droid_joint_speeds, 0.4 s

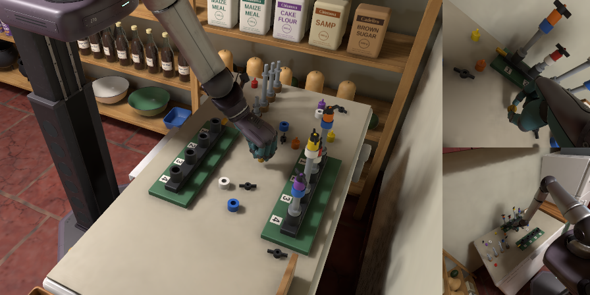R joints 20 79 25 93 19 -29 -45, 598 30 50, 3 0 -100, 100 5 3, 4, tips 15 34 124, 15 61 125, 7 43 72, -10 40 64, -21 39 58. Torso joints 933. Base. Camera 870 -681 739, -36 66 -66, 88 48 0

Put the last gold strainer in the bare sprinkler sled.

[0.09, -0.44, 0.14, 0.75, 0.08, -0.32, 0.08, 1.00, 0.000, 0.000, 0.000, 0.000, 0.000, 0.000, 0.000, 0.000, -0.006, 0.000, 0.000, -0.008, 0.000, 0.002, -0.007, -0.001, 0.000, 0.000, 0.000]
